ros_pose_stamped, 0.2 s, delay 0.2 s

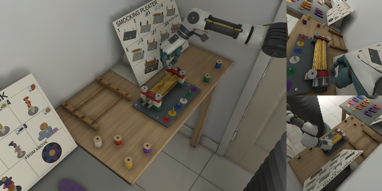R 508 -479 98, 0 0 -100, 87 50 0, 11, tips 12 28 124, 19 63 125, 7 45 69, -10 42 62, -22 40 55. Base. Camera 536 402 789, 6 -70 -71, -99 -12 3
pose: {position: {x: 0.5084, y: -0.4789, z: 0.0977}, orientation: {x: -0.499, y: -0.866, z: -0.001, w: 0.002}}
gripper: {position: 0.0109}
thumb: {thumb_x: 0.0117, thumb_y: 0.0280, thumb_z: 0.1241}
index: {index_x: 0.0193, index_y: 0.0626, index_z: 0.1254}
middle: {middle_x: 0.0067, middle_y: 0.0451, middle_z: 0.0693}
ring: {ring_x: -0.0098, ring_y: 0.0421, ring_z: 0.0616}
little: {little_x: -0.0216, little_y: 0.0404, little_z: 0.0555}
base: {forward: 0.0000, left: 0.0000, turn_left: 0.000}

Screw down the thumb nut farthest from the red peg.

pose: {position: {x: 0.5081, y: -0.4788, z: 0.0978}, orientation: {x: -0.500, y: -0.866, z: 0.000, w: 0.002}}
gripper: {position: 0.0157}
thumb: {thumb_x: 0.0150, thumb_y: 0.0237, thumb_z: 0.1233}
index: {index_x: 0.0152, index_y: 0.0681, index_z: 0.1252}
middle: {middle_x: 0.0067, middle_y: 0.0451, middle_z: 0.0694}
ring: {ring_x: -0.0099, ring_y: 0.0421, ring_z: 0.0618}
little: {little_x: -0.0209, little_y: 0.0405, little_z: 0.0547}
base: {forward: -0.0002, left: 0.0001, turn_left: 0.000}
